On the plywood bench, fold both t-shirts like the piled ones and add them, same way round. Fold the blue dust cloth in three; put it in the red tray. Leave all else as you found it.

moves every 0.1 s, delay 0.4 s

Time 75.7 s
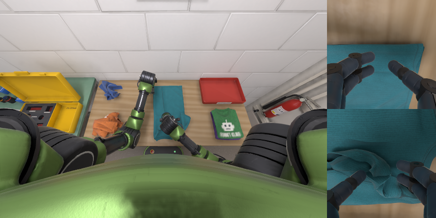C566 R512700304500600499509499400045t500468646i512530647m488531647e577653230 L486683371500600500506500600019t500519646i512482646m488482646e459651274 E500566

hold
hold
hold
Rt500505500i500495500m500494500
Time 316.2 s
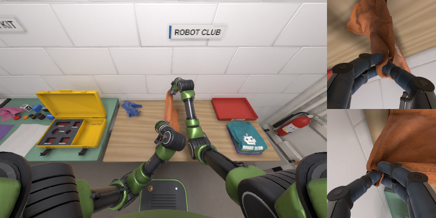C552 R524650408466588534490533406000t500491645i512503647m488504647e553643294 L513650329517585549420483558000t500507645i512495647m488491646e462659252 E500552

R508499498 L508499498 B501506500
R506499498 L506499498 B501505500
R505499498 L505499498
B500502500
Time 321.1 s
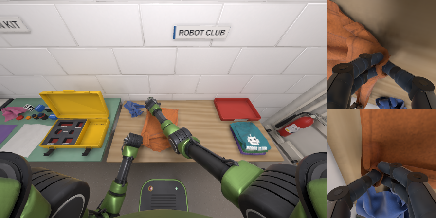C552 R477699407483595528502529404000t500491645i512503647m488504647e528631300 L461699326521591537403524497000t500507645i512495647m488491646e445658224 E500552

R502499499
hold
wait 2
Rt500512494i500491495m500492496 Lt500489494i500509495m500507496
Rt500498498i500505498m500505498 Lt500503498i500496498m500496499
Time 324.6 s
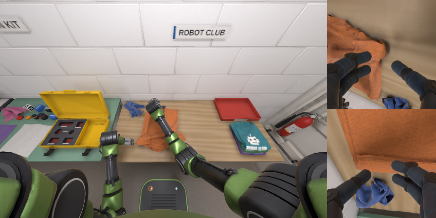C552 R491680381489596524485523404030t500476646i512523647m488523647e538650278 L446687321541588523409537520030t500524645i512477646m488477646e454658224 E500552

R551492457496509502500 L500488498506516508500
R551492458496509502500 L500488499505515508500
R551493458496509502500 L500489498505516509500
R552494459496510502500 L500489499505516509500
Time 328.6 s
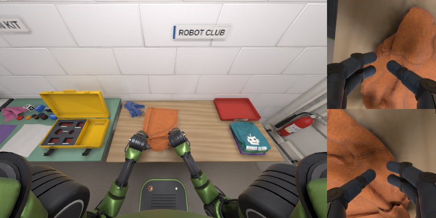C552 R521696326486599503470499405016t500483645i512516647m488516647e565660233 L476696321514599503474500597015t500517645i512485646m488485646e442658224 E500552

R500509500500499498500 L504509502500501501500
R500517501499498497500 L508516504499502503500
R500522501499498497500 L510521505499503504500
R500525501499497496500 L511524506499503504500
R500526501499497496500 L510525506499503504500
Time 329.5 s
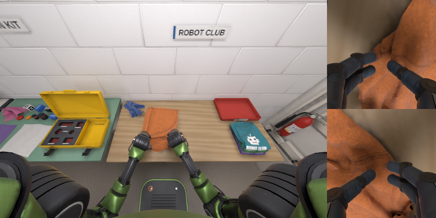C552 R521703326489599502473499404016t500483645i512516647m488516647e565660234 L479703323511599502477501597016t500517645i512484646m488484647e443658227 E500552

hold
R501500499 L500500499
hold
hold
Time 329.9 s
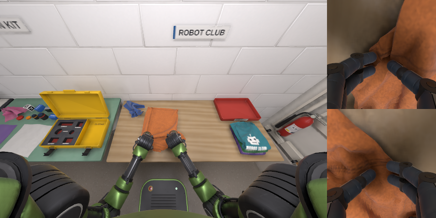C552 R521709326493600500475498403016t500483645i512516647m488516647e564660235 L481709325508600500479502598016t500517645i512484646m488484647e443659230 E500552

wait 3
R500500499 L501500499
L501501499
hold
R500500499 L500502499
R500501499
L500502499
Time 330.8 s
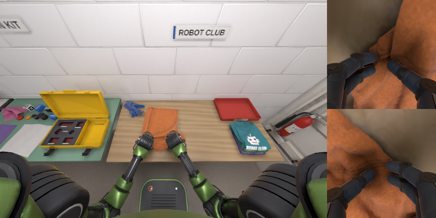C552 R521710326493600500475498403016t500483645i512516647m488516647e564660235 L482710325508600500480502598016t500517645i512484646m488484647e443659230 E500552

hold
hold
hold
hold
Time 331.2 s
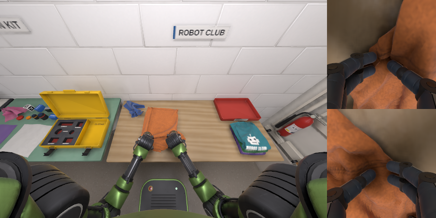C552 R521710326493600500475498403016t500483645i512516647m488516647e564660235 L482710325508600500480502598016t500517645i512484646m488484647e443659230 E500552

L500500499i500500501
R500500499 L500501499
R500501499 Li500499501
L500501499
R500502499
hold
L500501499
hold
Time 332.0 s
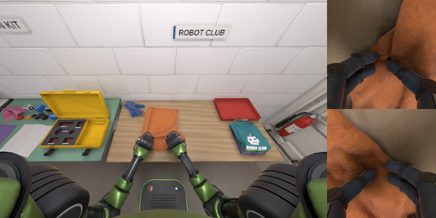C552 R521711326493600500475498403016t500483645i512516647m488516647e564660235 L482711325508600500480502598016t500517645i512485647m488484647e443659230 E500552

hold
R500500498 L500501498
R501501495 L501501495i500498501
R503501491 L501501492
R505500486 L502501488
R507500483 L502501485500500501500i500497501
R507501482t500501500 L502501483i500496501
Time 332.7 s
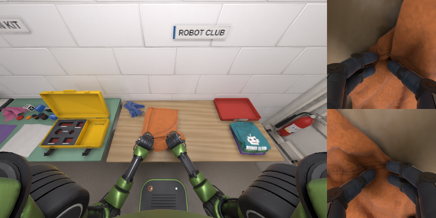C552 R521711326493600500475498403016t500483645i512516647m488516647e565660234 L482711325508600500480502598015t500517645i512485646m488484647e443659230 E500552

R507501482500500499500 L502501483
R506501482 L503501484
R507501482i500501500 L502501484i500496501
R507501482 L502501484i500496501
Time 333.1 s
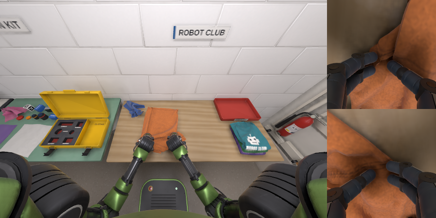C552 R523711323493600500475499403016t500483645i512516647m488516647e566659231 L482711322507600500480501598015t500517645i512486646m488484647e442658228 E500552

R507501481 L502501484
R507501481 L503501483
R507501481499499500500i500502501 L503501483
R507501482t500499500 L502501484
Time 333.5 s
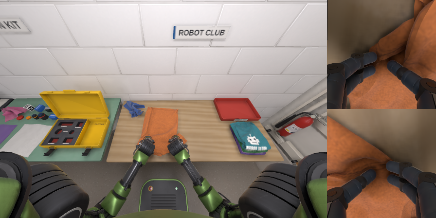C552 R525711317493600501475499403015t500483645i512515646m488516647e571658226 L483711317507600500480501598016t500517645i512485646m488484647e439657225 E500552

R506501483 L502502485i500496502
R505501486 L501502488
R504501490 L501501491
hold
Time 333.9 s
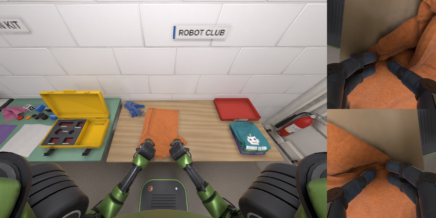C552 R527711312493600501475499403015t500483645i512516646m488516647e573657222 L484711312507600500480501598016t500517645i512484646m488484647e436657223 E500552

hold
Rt500501500
hold
hold
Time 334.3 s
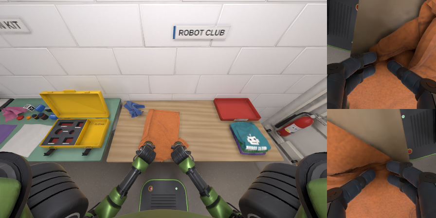C552 R528711307493600500476498403016t500482645i512516647m488516647e576656219 L484711309507600500480501598016t500517645i512484646m488484647e434656221 E500552

R501490500500501500500t500491500i500511500m500509500 L499493499t500509500i500487501m500491500
R500479503501501500500t500489500i500513500 L497483499500500499500i500484501
R498467514503501501500t500490500i500510500 L494472499500500498500i500485500
R494462526505500501500t500497500i500502500 L492467499500500496500i500497499
R487467539506499502500 L491470499500500496500i500504499
R480475548506497502500i500498500 L491477500500501496500
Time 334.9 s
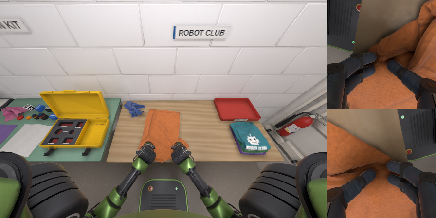C552 R529711307493600500476498403019t500481645i512518647m488517647e576656218 L484710308507600500480501598020t500519645i512482647m488482647e433656221 E500552

R474484553505496502500t500501500 L492484500501501497500i500504500
R471488554505496501500 L493489500501501497500
R469491554505496501500 L494492499501501497500
R468493554504496502500 L494494499
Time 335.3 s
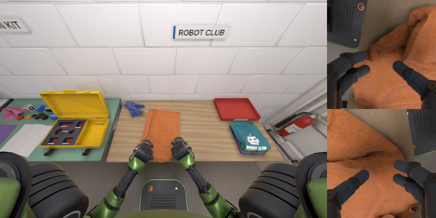C552 R527700314492600504475502403036t500473645i512526647m488525647e573657222 L482701308510599500480502598036t500526645i512471647m488475647e434655219 E500552

R468494553504496502500 L495495499501501498500
R468496553504495502500 L496495499501502499500
R468496553504495502500 L497496499501502499500
R467497553504495502500 L497497499501502499500
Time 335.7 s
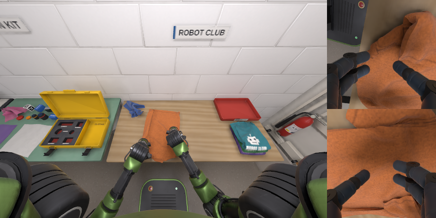C552 R519695331491599509480507402034t500474645i512525647m488525647e563660237 L480697308514599501481502598034t500526645i512475647m488475647e435654216 E500552

R467497553503495502500 L497498499
R466497552503495501500 L497498498501501499500
R466497552503495501500 L497498498501501499500
R466498552504495501500 L497499498
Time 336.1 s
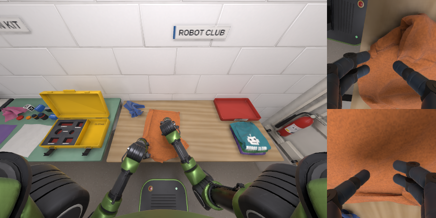C552 R507694352488598513485511402034t500474645i512525647m488525647e552659256 L478695308516599501483502599034t500526645i512475647m488475647e435654213 E500552

R466498552504495502500 L497499499502502500500
R468499550503495502500 L498499499
R473499542503495501500
R479499532502496501500 L499499499501501500500
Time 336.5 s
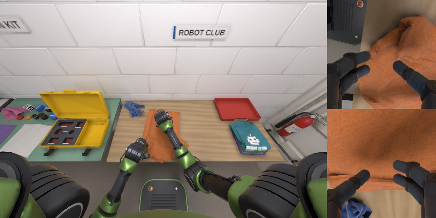C552 R497693367486598514490513401034t500474645i512525647m488525647e545655268 L477695308517599502484501599034t500526645i512475647m488475647e436653212 E500552

R487499518
R494498508
hold
hold
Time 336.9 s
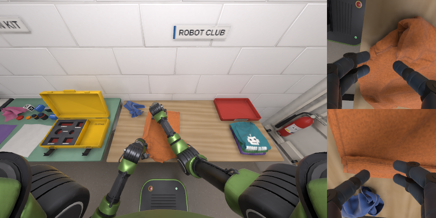C552 R487693384484597516496516401034t500474645i512525647m488525647e537647283 L476694308517599503486499599034t500526645i512475647m488475647e436653210 E500552

hold
hold
hold
B501500500
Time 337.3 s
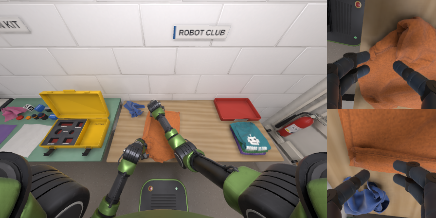C552 R483693389483597517498517401034t500474645i512525647m488525647e535644287 L476694307517598503486499599034t500526645i512475647m488475647e436652210 E500552

B508500500
B521500500
B531500500
B533500500
B525500500
hold
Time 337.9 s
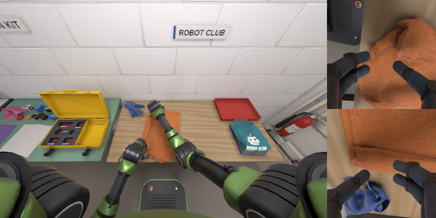C552 R483693390483597517498517402034t500474645i512525647m488525647e535644288 L476694308517598504486499599034t500526645i512475647m488475647e436653211 E500552

hold
hold
hold
hold
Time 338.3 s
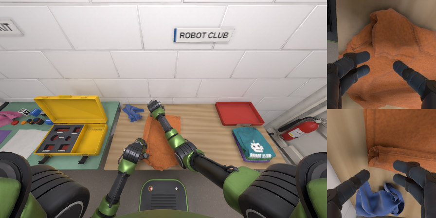C552 R483694388483597516498516401034t500474645i512525647m488525647e535644284 L476695306517599502486500599034t500526645i512475647m488475647e436652206 E500552

hold
hold
hold
hold
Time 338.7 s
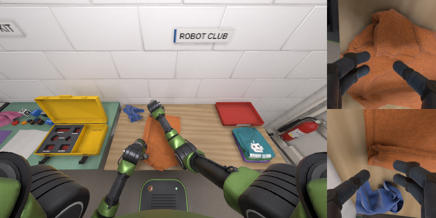C552 R483692390483597518498518402034t500474645i512525647m488525647e535644289 L476694308517598504487498599034t500526645i512475647m488475647e436653212 E500552

hold
hold
hold
R500506499498501499500 L501505502500501501500
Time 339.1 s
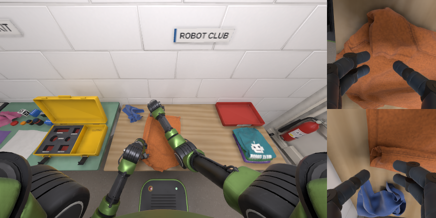C552 R483693389483597517498517401034t500474645i512525647m488525647e535644286 L476694307517599503486499599034t500526645i512475647m488475647e436652209 E500552

R499512497496503498500 L501511502499502503500
R497520495494505496500 L502519504499503505500
R496526494492506495500 L502524505499503506500
R496530494491507494500 L502528507499503506500
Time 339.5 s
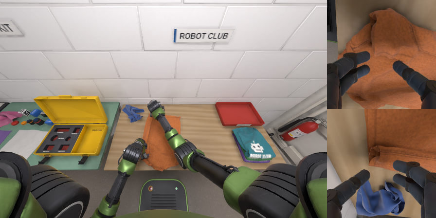C552 R483693389483597517498517401034t500474645i512525647m488525647e535644287 L476694308517598503486499599034t500526645i512475647m488475647e436653210 E500552

R496530494491507494500 L502528508499504506500
R496526495492507495500 L502525506499503506500
R497519495494505496500 L502518505499503505500
R499511497 L502511502
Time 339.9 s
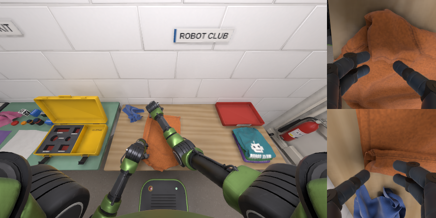C552 R483699388487598512494511401034t500474645i512525647m488525647e532642290 L476700309513599502489500599034t500526645i512475647m488475647e436653212 E500552

hold
hold
hold
R501499499
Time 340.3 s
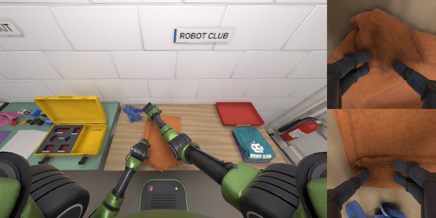C552 R481709386494600502486501401034t500474645i512525647m488525647e527634296 L477709311506600500493500600034t500526645i512475647m488475647e437655216 E500552

hold
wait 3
R502499498
hold
hold
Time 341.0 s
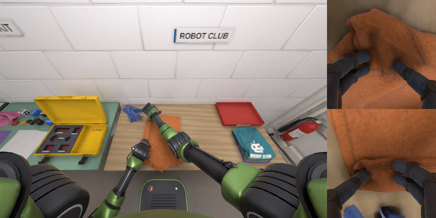C552 R481710386494600502486501401034t500474645i512525647m488525647e526634296 L477709311505600500494501600034t500526645i512475647m488475647e437655216 E500552

R501499499
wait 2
L501500500
R500500499 L501501500
L501502500
R501501499 L501502499
L501502499
R501500499
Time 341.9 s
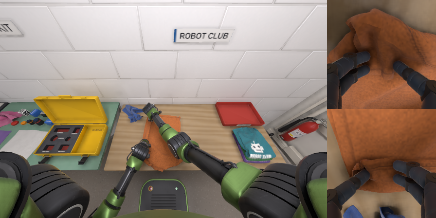C552 R481709386494600502486501401034t500474645i512525647m488525647e527634296 L477710312505600500494501600034t500526645i512475647m488475647e437655217 E500552

L501501499
hold
hold
hold
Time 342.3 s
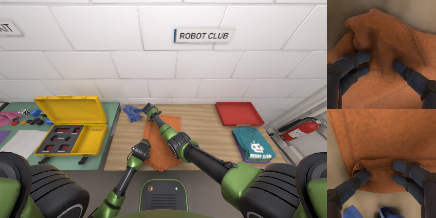C552 R481710386494600502486501401034t500474645i512525647m488525647e527634296 L477710312505600500494501600034t500526645i512475647m488475647e437655217 E500552

hold
R501500499
R501501499 L501501499m500499500
hold
hold
Lt500501500
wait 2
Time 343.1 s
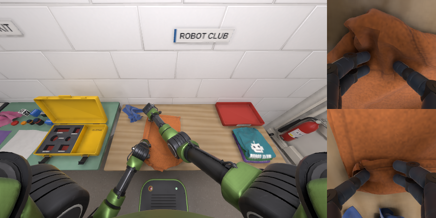C552 R481710386494600502486501401034t500474645i512525647m488525647e526634296 L477711312505600500494501600034t500526645i512475647m488475646e437655217 E500552

hold
Rt500505500i500495500m500495500 Lt500496500i500505500m500505500
R500501498 L501501498
R500501497t500505500i500495500m500495500 L501501497t500495500i500505500
R500500496t500505500i500495500m500494500 L501501496t500495500i500505500m500505500
R500500496t500505500i500495500m500494500 L501501496t500495500i500505500m500505500
R500501496t500505500i500495500m500494500 L501501496t500495500i500505500m500505500
R500501496t500505500i500495500m500494500 L501501495t500495500i500505500m500505500
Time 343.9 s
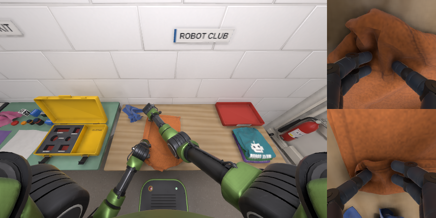C552 R481711386494600502486501401026t500478645i512521647m488521647e526634296 L477711311505600500494501600027t500523645i512479646m488479646e437655217 E500552

R501500496t500505500i500495500m500494499 L501501495t500495500i500505500m500505500
R501500496t500505500i500495500m500493499 Lt500495500i500505500m500505500
Rt500506500i500495500m500493499 L501502497t500494500i500505500m500505500
R500501498t500506500i500494500 Lt500494499i500505500m500505500
